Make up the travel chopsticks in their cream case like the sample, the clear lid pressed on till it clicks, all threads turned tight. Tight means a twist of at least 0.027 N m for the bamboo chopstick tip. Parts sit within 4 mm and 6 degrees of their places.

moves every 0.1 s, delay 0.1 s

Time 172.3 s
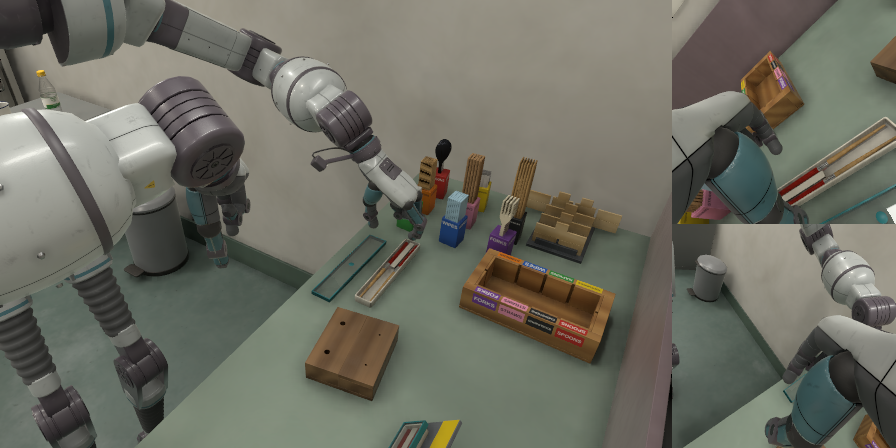C536 R464610391500600499505501600030t521523653i521594655m509554593e379564297 L533655458509599514416500554045t521489653i522402646m509445593e451599566

Lt502492492i500501499
Lt500496502i501505496m500500498
Lt499500500i500501498m500501500
Lt500500496i500499500
Lt500496495i499500502m500500499
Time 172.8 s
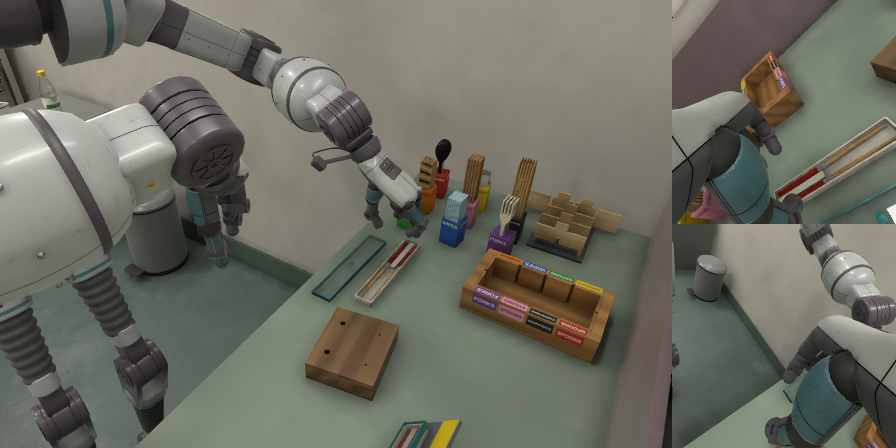C536 R464610391500600499505501600030t521523653i521594655m509554593e379564297 L533655458509599514416500554033t523480645i524407639m509446592e451599566

Lt500500495i500499499m500500501
Lt499500501i500502499m500499500
Lt500498500i501504498m500500498
Lt500501500i500499500m500500501
Lt501501497i500498499m500500501
L498501500499500501500t501501497
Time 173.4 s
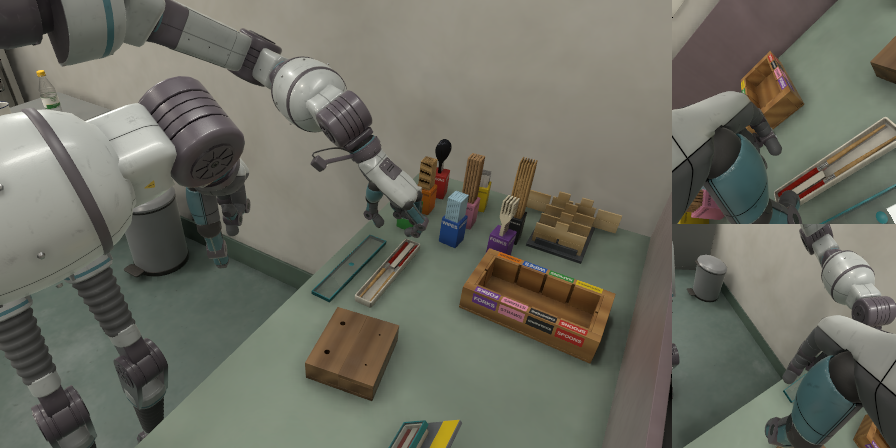C536 R464610391500600499505501600030t521523653i521594655m509554593e379564297 L533655458509599514416500554031t523478640i524407639m509446592e451599566

L495503500496500502500
L491506499493500504500t500500499
L487508499491501505500
L483510499488501506500
L481511499486501507500
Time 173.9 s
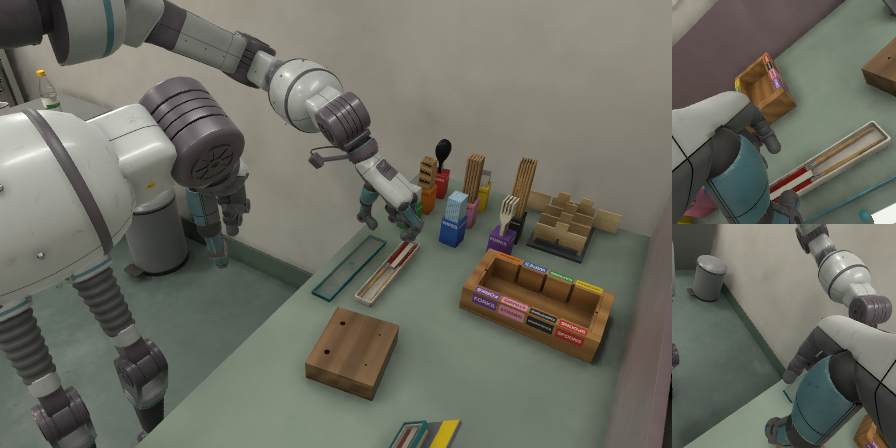C536 R464610391500600500505500600030t521523653i521594655m509554593e379564297 L528657457502600503416500555033t524478638i524405639m509445593e443602568

L480512499486501508500
L481513499486500508500
L483512499487500508500
L485510499488500507500
L488507499490500505500
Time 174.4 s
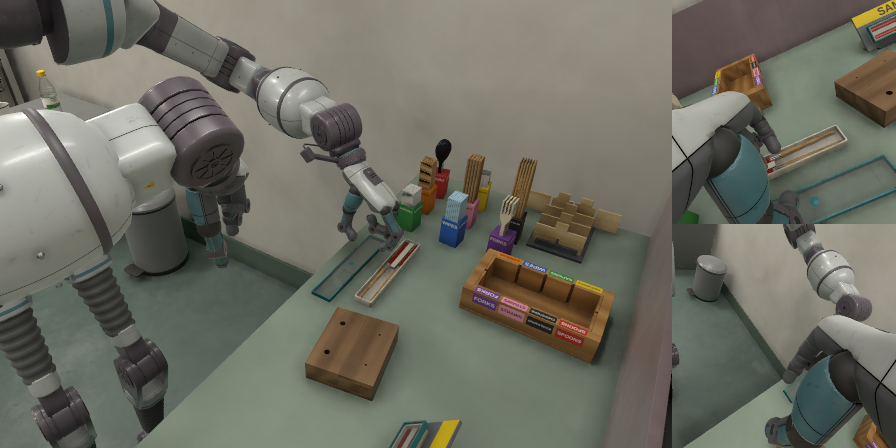C536 R464610391500600500505500600030t521523653i521594655m509554593e379564297 L517663455488597478417502555033t524478638i524405639m509445593e431606572

L491506499493500503500
L495504499496501502500
hold
hold
hold
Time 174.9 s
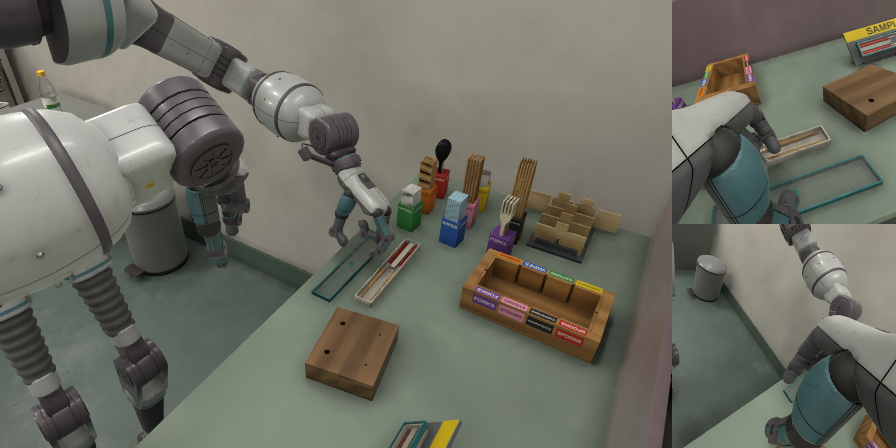C536 R464610391500600499505501600030t521523653i521594655m509554593e379564297 L514666455484594470417503556033t524478638i524405639m509445593e428606573

hold
L496506500
L494513500
L493517501
L495515501
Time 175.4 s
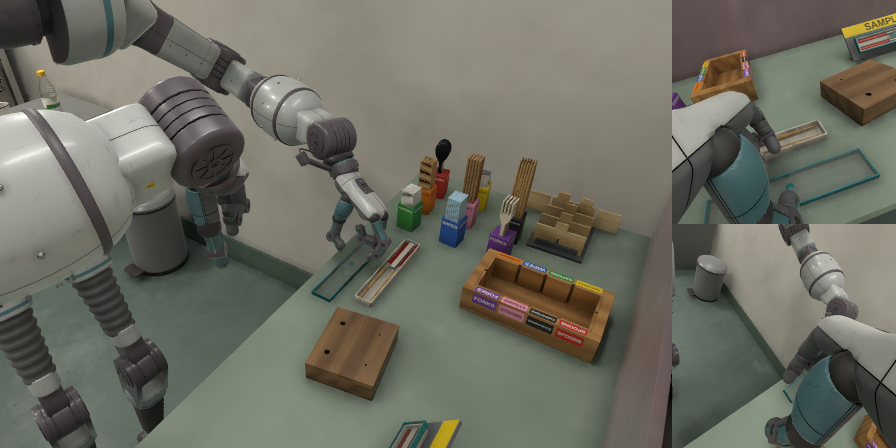C536 R464610391500600499505501600030t521523653i521594655m509554593e379564297 L512670455483594470417503556033t524478638i524405639m509445593e426608572

L497513500501499500500
L498512500
L499510500500500500500
L500508500
L500504500
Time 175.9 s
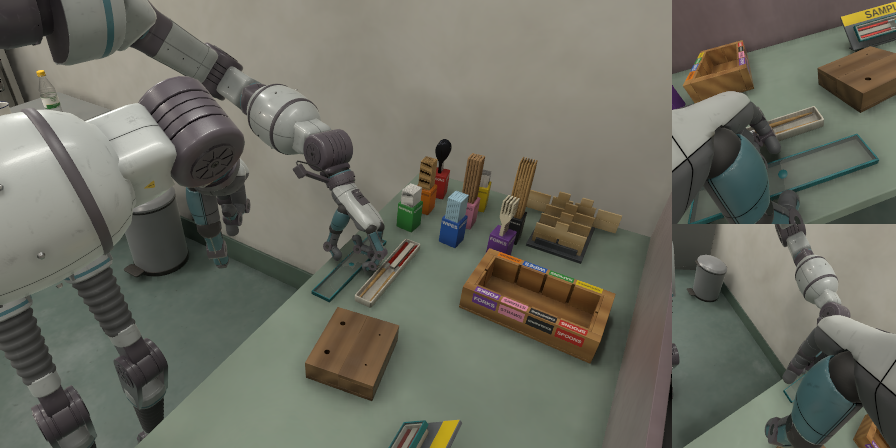C536 R464610391500600499505501600030t521523653i521594655m509554593e379564297 L511676455483594470417503555033t524478638i524405639m509445593e424610571

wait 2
L500501500
hold
Lt501497495i501503496
Lt501495495i501505496
Lt500496497
Lt500497499i501504499
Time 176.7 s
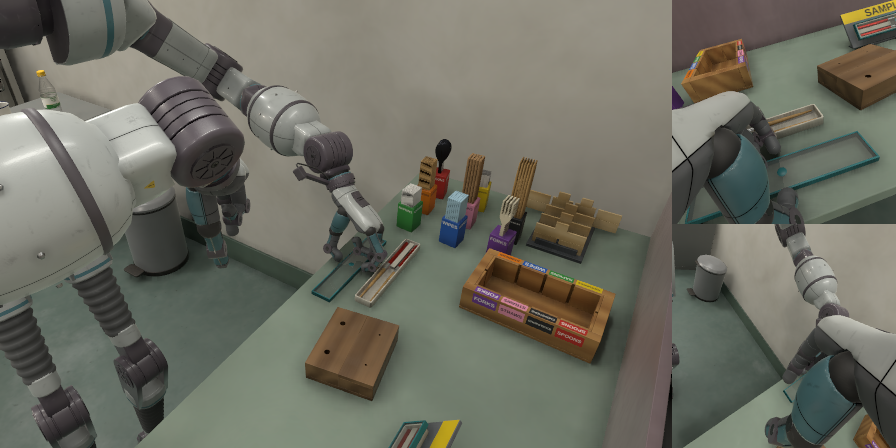C536 R464610391500600499505501600030t521523653i521594655m509554593e379564297 L511677455483594470417503555027t524475633i525409635m509445593e424610571

Li501505500
hold
Lt500497500i500504500
Lt500499500i500501500
L500501500t500497499i500502499m500500499
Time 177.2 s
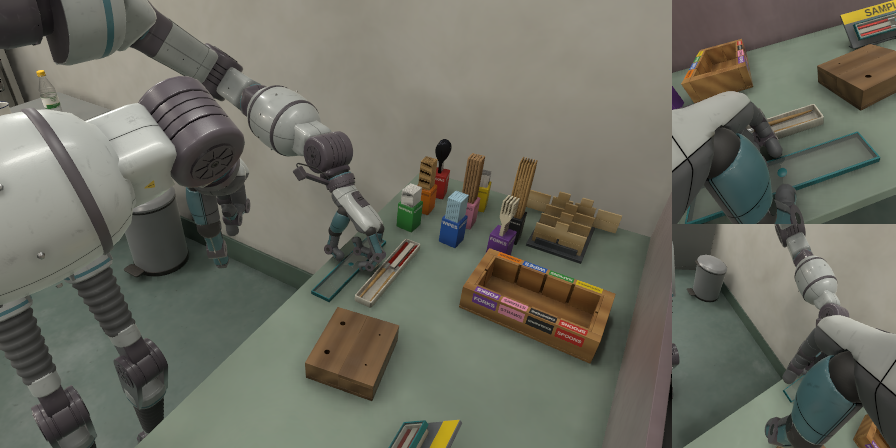C536 R464610391500600499505501600030t521523653i521594655m509554593e379564297 L511677455483594470417503555023t524473633i525413635m509445593e424610571

Lt501495498i501504498m500501496
Li501506498
Lm500500496
L500502499t500496499m500500496
Lm500500496
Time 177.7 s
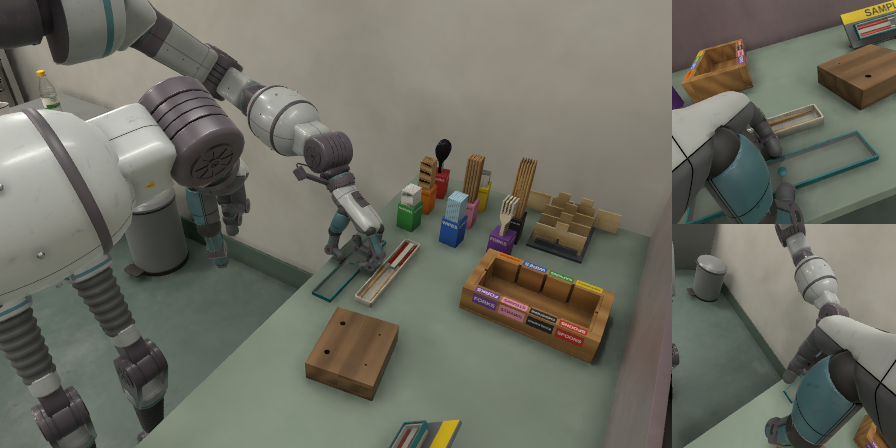C536 R464610391500600499505501600030t521523653i521594655m509554593e379564297 L511677455484594470417503555023t525472633i525413635m509446587e424610571

L500501500
Lm500500496
hold
Lm500500496
hold
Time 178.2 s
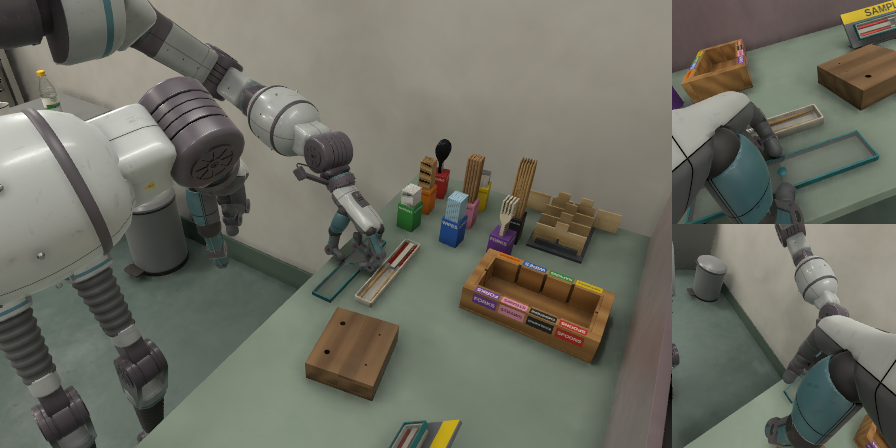C536 R464610391500600499505501600030t521523653i521594655m509554593e379564297 L511677455483594470417503555022t525472633i525413635m509446582e424610571

Lm500499497
hold
L500497500
L500493500
L501485499
L502477499
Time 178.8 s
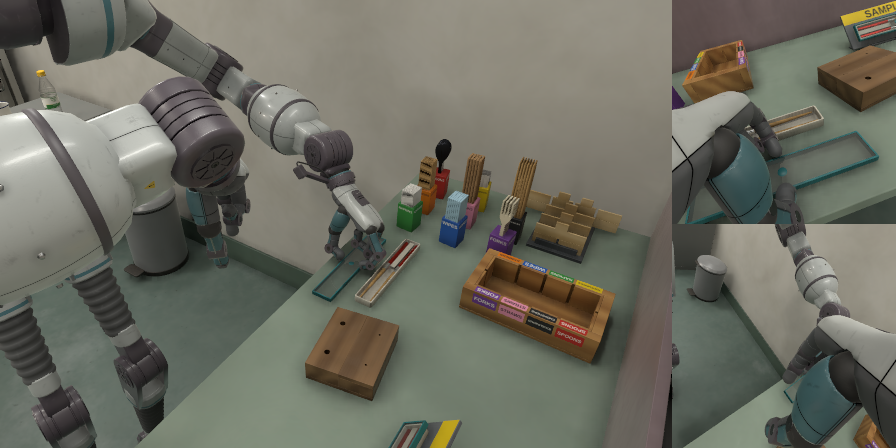C536 R464610391500600499505501600030t521523653i521594655m509554593e379564297 L511675455483594470417503555023t525472634i525413635m509445579e425609572

L509471498
L519470495
L530477493
L539491491
L537505492
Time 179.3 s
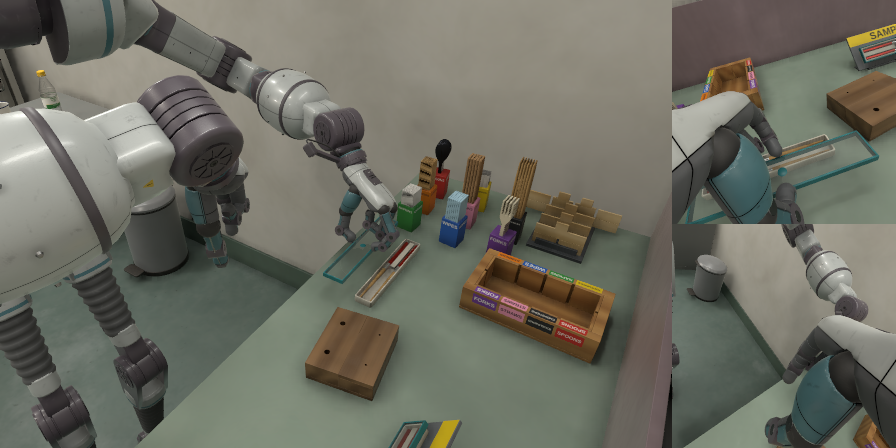C536 R464610391500600499505501600030t521523653i521594655m509554593e379564297 L521661452484594470417503555023t525472634i525413635m509445579e437605570

L526517494
L513522497
L505519499
L501513500
L500506500
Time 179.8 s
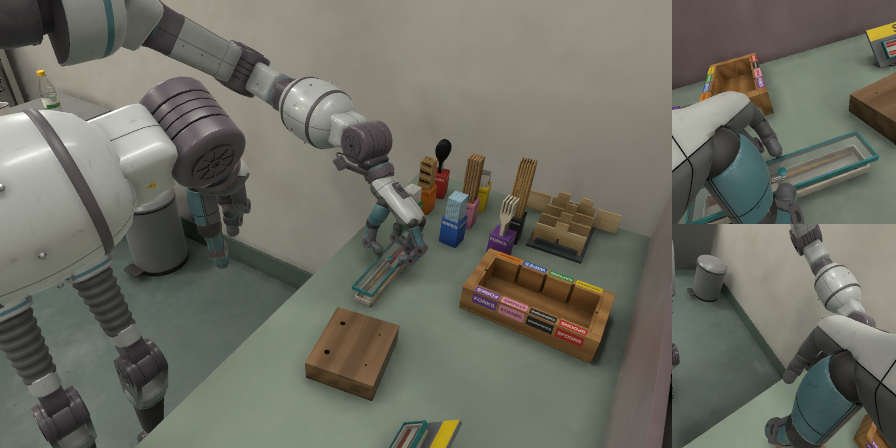C536 R464610391500600499505501600030t521523653i521594655m509554593e379564297 L531670450483594470417502555023t525472634i525413635m509445579e443607565

hold
hold
hold
L500501500
hold
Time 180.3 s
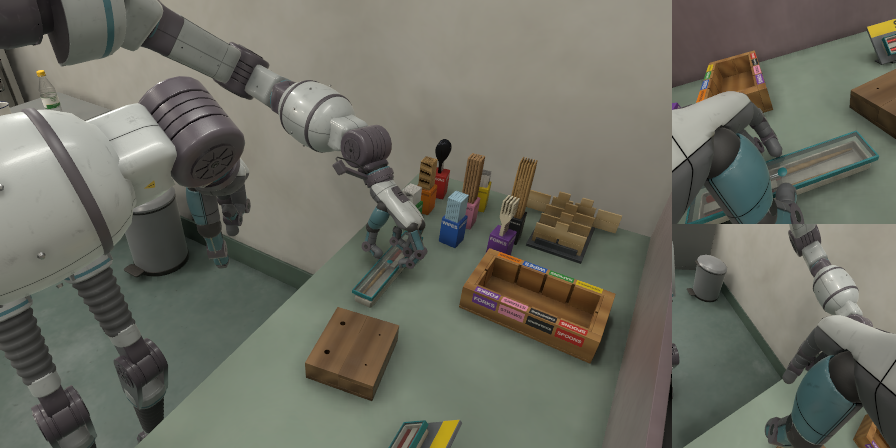C536 R464610391500600499505501600030t521523653i521594655m509554593e379564297 L531671450483594470417503555023t525472634i525413635m509445579e443607565

L500503500
L500504500
L500505500
L500504500
L500504500
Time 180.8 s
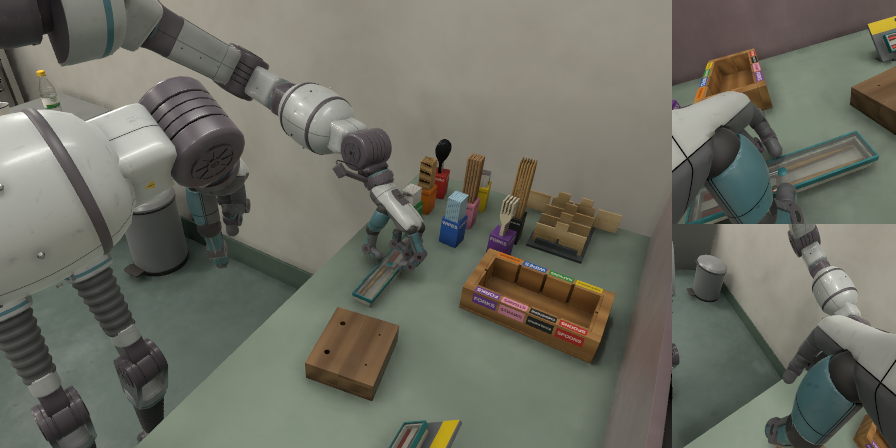C536 R464610391500600499505501600030t521523653i521594655m509554593e379564297 L531673450483594470417503555023t525472634i525413635m509445579e442608565

L500504500
L500504500
L500503500
L500502500t499495498m500499500
hold
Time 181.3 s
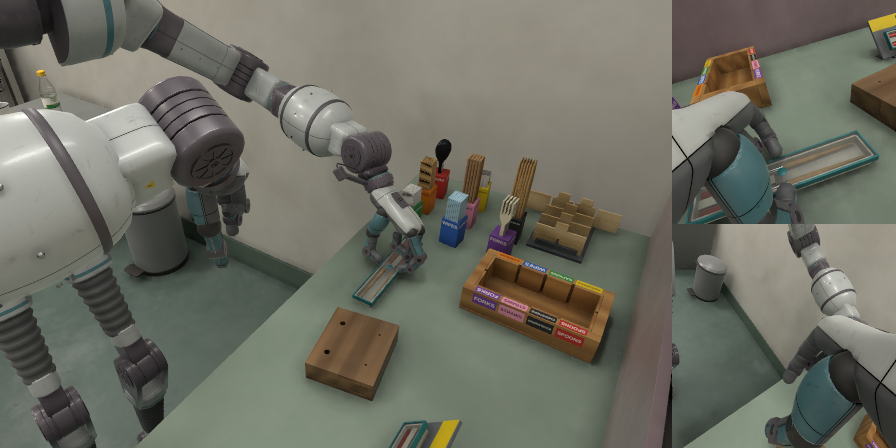C536 R464610391500600499505501600030t521523653i521594655m509554593e379564297 L531674450483594470417503555023t525472633i525413635m509445579e442609564

L500500500
hold
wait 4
L500503500t499494498i501508498
L500505500t500490497i502512496m500500501
L500507500t500488496i502514495
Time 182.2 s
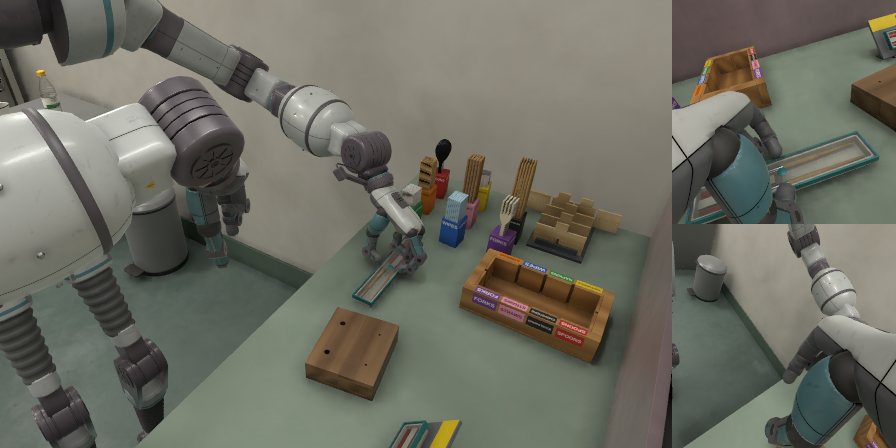C536 R464610391500600499505501600030t521523653i521594655m509554593e379563297 L531674450484594470417503555023t524472633i525413635m509444579e442609564

L500509500500500501500t499487496i502515495m500501500
L499510500m500500499
L500510500
Lt501486496
hold
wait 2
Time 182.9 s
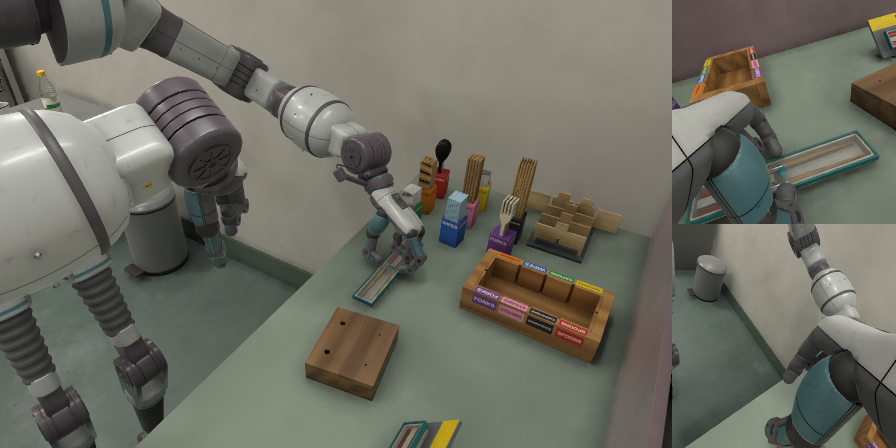C536 R463610391500600500505500600030t521523653i521594655m509554593e379564297 L531675450483594470417503555023t525472633i526413635m509444579e443609564

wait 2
Lt500490497i501511496
Lt500497499i500504499
Lt500501500i500500501
Li500499500
Lt500502500
Li500498500
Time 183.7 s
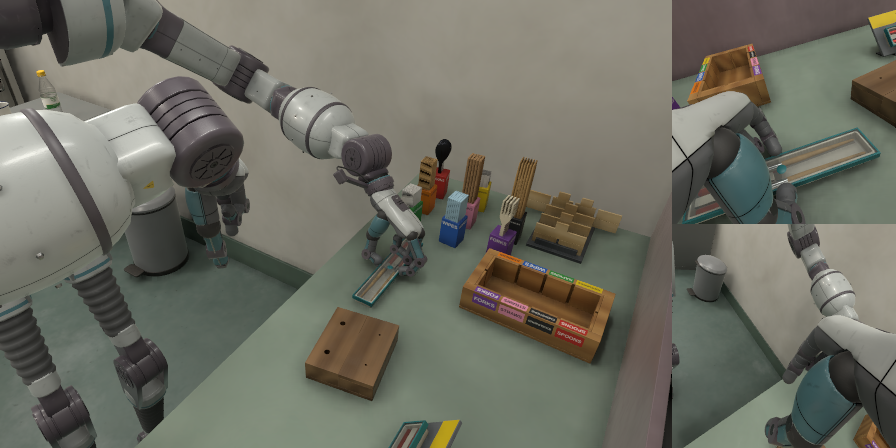C536 R464610391500600499505501600030t521523653i521594655m509554593e379564296 L531677450483594470417503555026t525473633i525411635m509444579e442609564

L499502500t500504501i500497500
Lt498508507i498493505m500501504
Lt495507509i497492508m500500507
Lt496503505i498496505m500500507
Lt499501502m500500508
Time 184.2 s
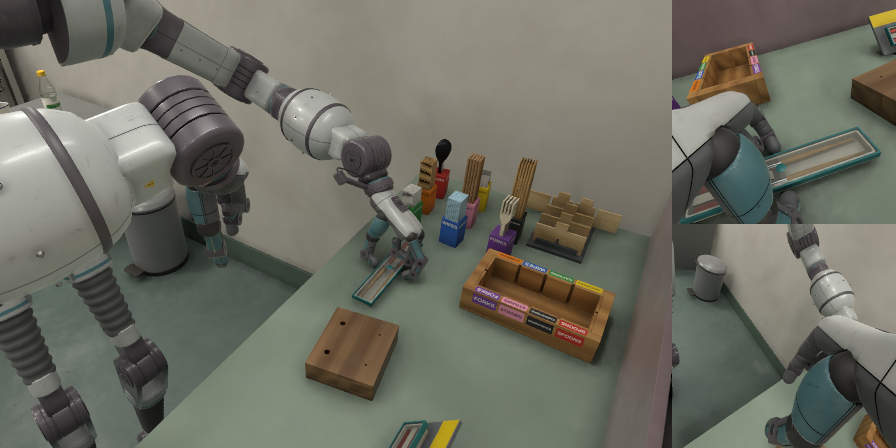C536 R464610391500600499505501600030t521523653i521594655m509554593e379563297 L531676450483594470417502555035t523479640i523402642m509445585e442609564

Lt499502501i500501500m500501506
Lt498502501m500501506
Lt497503501
L499503500t499504501
hold
L500501500
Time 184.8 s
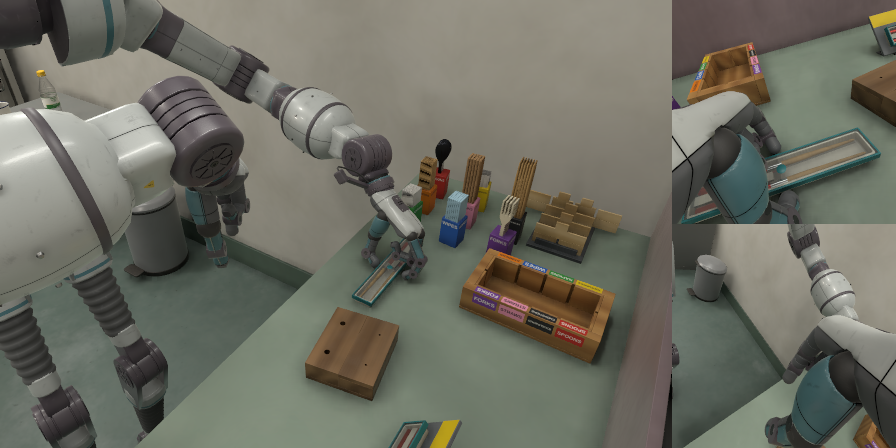C536 R464610391500600499505501600030t521523653i521594655m509554593e379564297 L531676450483594470417502555034t523478639i523403642m509446593e443609564

L499493500t499505501
L499482500
L498467502t501500500
L494458505t501498500
L488455511
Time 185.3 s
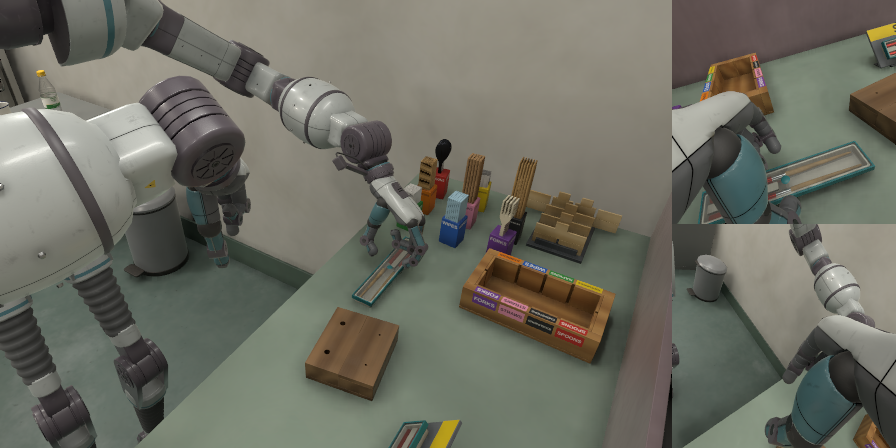C536 R464610391500600499505501600030t521523653i521594655m509554593e379563297 L530663451483594470417503555037t523482640i523403642m509446593e442604568

L483456515
L481461517
L482467516
L487476513
L492484508
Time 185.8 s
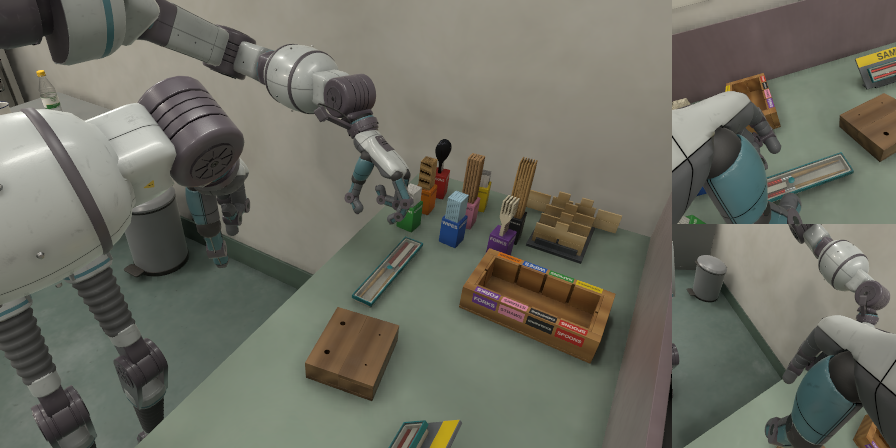C536 R464610391500600500505500600030t521523653i521594655m509554593e379564297 L521644459484594470416503555036t523481640i523403642m509446593e433598576

L496493504
hold
hold
hold
hold
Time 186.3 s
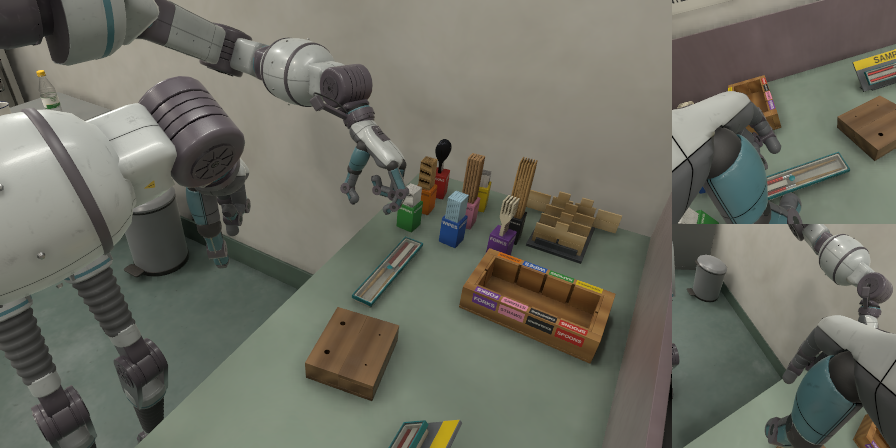C536 R464610391500600499505501600030t521523653i521594655m509554593e379564297 L520642460483594470417502555036t523481640i523403642m509446593e432597577

hold
hold
hold
hold
hold
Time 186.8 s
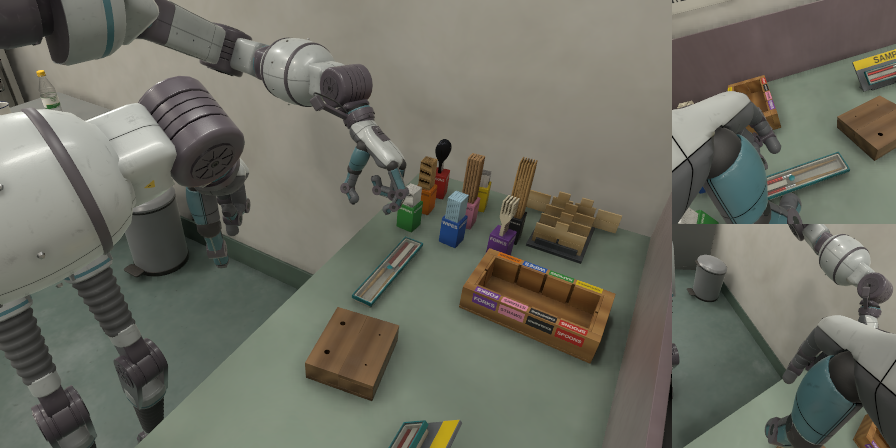C536 R464610391500600499505501600030t521523653i521594655m509554593e379564297 L520642460483594470417502555036t523481640i523403642m509446593e432597577

hold
hold
hold
hold
hold
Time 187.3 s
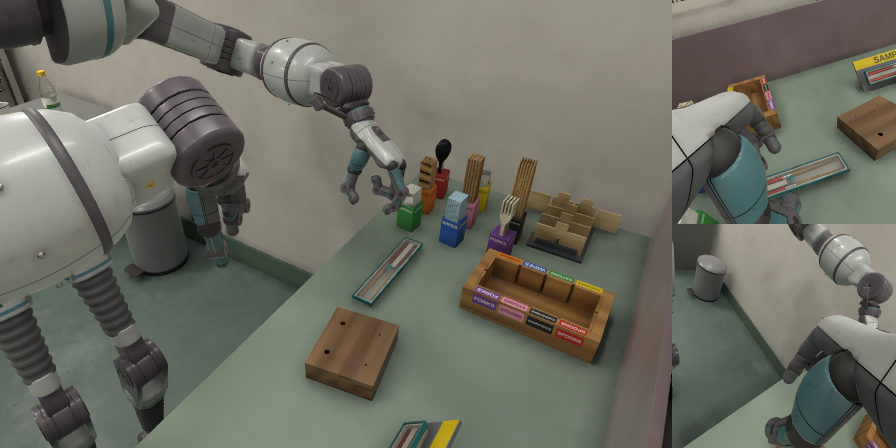C536 R464610391500600499505501600030t521523653i521594655m509554593e379564297 L520642460483594470417502555036t523481640i523403642m509446593e432597577

done
